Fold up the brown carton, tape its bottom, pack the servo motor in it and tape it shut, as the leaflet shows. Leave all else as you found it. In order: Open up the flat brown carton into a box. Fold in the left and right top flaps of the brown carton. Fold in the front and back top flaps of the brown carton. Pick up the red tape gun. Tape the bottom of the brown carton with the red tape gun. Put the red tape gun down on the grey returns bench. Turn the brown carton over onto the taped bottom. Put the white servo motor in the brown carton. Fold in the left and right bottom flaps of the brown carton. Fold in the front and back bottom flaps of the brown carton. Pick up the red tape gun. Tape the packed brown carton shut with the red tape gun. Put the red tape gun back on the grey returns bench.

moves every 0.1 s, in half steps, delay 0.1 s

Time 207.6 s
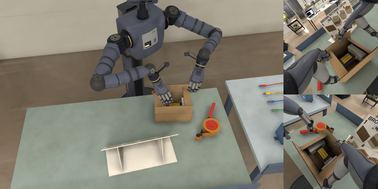C552 R525822505517590539548527416096t515465607i521629608m504630609r487630605l470624585e430762475 L564817515481598509524496597065t515493624i521413625m504413625r488413621l473411609e615790603

R517506492485468497500 L500500548502530483500
R517504492486468498500l500500501 L500500548500530484500
R516504495486468498500 L499500550502532486500
R515504493486468498500l500501500 L499502550503532485500
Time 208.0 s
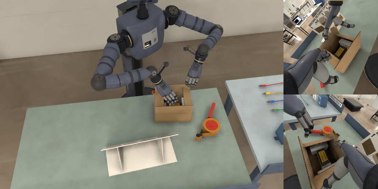C552 R528824503509594532568518429096t515464607i521629608m504630609r487630605l470624584e432761475 L565817526496599512546491588065t515493624i521413625m504413625r488413621l473411609e617788608

R515506493486466498500 L493512555503530485500
R517506492487468497500 L485524558501528489500
R515506493487468497500 L471546557502518493500
R515506493485468497500 L462560549
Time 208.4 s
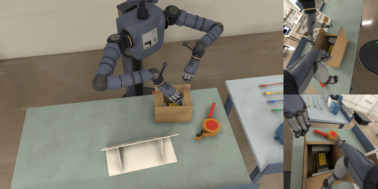C552 R531825501503597524584510447096t515464607i521629608m504630609r487630605l470624585e434761474 L564820538510599512564484575065t515493624i521413625m504413625r488413621l473411609e618787613

R516504495485468497500 L473542527
R515504493486468498500 L491514508500500500500
R515506493486468498500e517488499
R515508493486468498500
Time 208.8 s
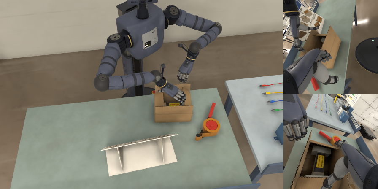C552 R535826500500599513595504469096t515464607i521629608m504630609r487630605l470623585e437761474 L558829545512599513566483573065t515493624i521413625m504413625r488413621l473411609e617791617

R515506493487466497500
R515512493487468497500
R510542497490478498500
R509576498494488499500
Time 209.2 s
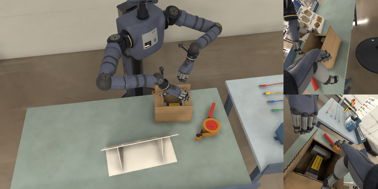C552 R538828497500600502600500494096t515464607i521629608m504630609r487630605l470623585e440759473 L558829545511599513566483573065t515493624i521413625m504413625r488413621l473411609e617791617

R510584497497494500500
R512578498e524540498
R508572501
R504564502t501501500i500499500
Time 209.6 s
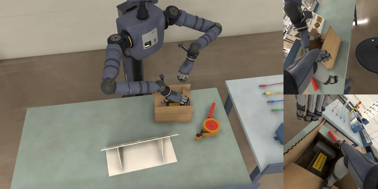C552 R541845497500600500600500500096t515464607i521630608m504630608r487630605l470623585e445768473 L558829545511599513566483573065t515493624i521413625m504413625r488413621l473411609e617791617

R498544501i500498501m501498501
R494526499i500497502m501496503
Rm501495504
Rt502501501i500496502m501493505
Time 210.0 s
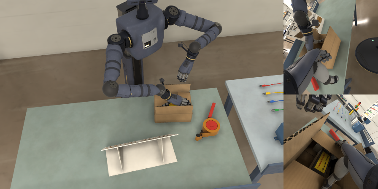C552 R542852497503600499600497501096t514464606i521631606m504634606r487630605l470623585e446773473 L558829545512599513566483573065t515493624i521413625m504413625r488413621l473411609e617791617

L502500499
Ri500496503m501492506 L501500492
R496518498m501491506 L501494463
R496518495502500509500t502501502i500496503 L503492433e493496444
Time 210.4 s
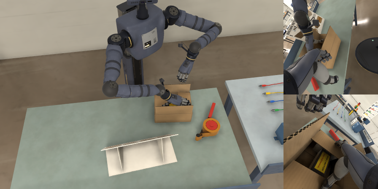C552 R542852497504600499600496501096t514464606i521630606m504633606r487630605l470624585e446774473 L558829544511599513566483573065t515493624i521413625m504413625r488413621l473411609e617791616

R496518495i500496503m501490506 L502502419e487498433
Rt502502502 L501518422l499500501
Rm501490506 L502536429
Rt500503502m501490506 L505550439l496497500
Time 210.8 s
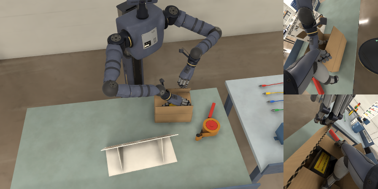C552 R542852497504600499600496501096t517463606i521628608m503632607r487630605l470624585e446773473 L558830528511598513566483573065t515493624i521413625m504413625r489414621l476415610e613793601

Ri501497502m502489506 L505556458500498500500r499498500l495494499
Rt499503503m501489507 L504554476r498498501l496495499
Rt498504503m501488507 L504544489r498497501l499498499
R496510501 L505536496l501500500
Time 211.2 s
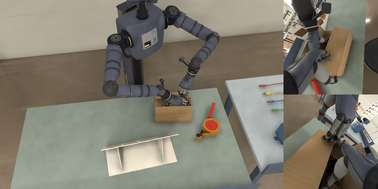C552 R542852496504600499600496501096t517463606i521628609m504631608r487630605l470624585e446773473 L558840520511599512566483574064t515493624i521413625m504413625r488413621l471410609e611797598

R496472501t498504503i500498501 L504532499r499498500
R496426501t498504503i500499501m502488506 L504532502r500499500l501501500
R500394500t499501501i500502499m500500499e492428499 L503522503r500501500e499506506
R500388500t500498499m499508496e486426501 L505518506i499499501r501501500
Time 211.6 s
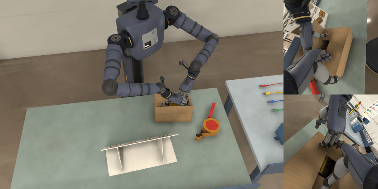C552 R542844496501600500600499500096t515467609i521626610m505620614r487630605l470624585e445768473 L558844519510599511566484574063t515493624i522415625m504415625r487411622l472410609e610799598

R500394490t500497498i500502498m499509495e484438505 Li499498501m500497501
R499408473e478448508
R494444438501502502500e472472507
R489482406501504502500
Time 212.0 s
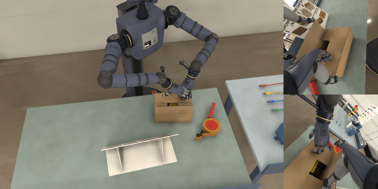C552 R541821494500600500600500501096t515465608i521628608m504629609r487630605l470624585e441754474 L558844519510599511566486574064t515493624i521414625m504414625r488412622l473411609e610799599

R487508395500504500500
R488530405500504500500 Li500498501
R493564447 Lm500497501
R498586491
